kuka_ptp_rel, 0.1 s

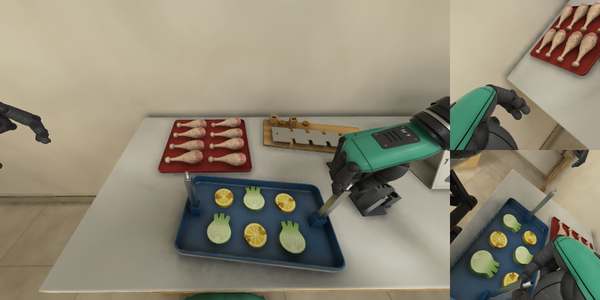R joints 18 67 14 134 112 -92 -36, 328 -222 162, 0 0 -100, 9 100 0, 3, tips 15 33 124, 16 56 125, 7 45 63, -10 43 56, -22 42 51. L joints 81 114 -56 123 111 -62 -9, 392 408 204, 1 0 -100, -94 34 -1, 64, tips 15 -7 124, 24 -86 126, 6 -86 126, -10 -40 66, -21 -39 59. Torso joints 198. Base. Head 0 34. Camera 167 0 428, 71 0 -71, 0 -100 0

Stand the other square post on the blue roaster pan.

R: PTP_REL {A1 -0.40, A2 -0.20, A3 0.26, A4 0.12, A5 -0.19, A6 -0.06, A7 -0.06}
R: GRIP(0.0)
R: SET_thumb({thumb_x -0.5, thumb_y -6.5, thumb_z 1.5})
R: SET_index({index_x -1.0, index_y 6.6, index_z 2.0})
L: GRIP(64.2)
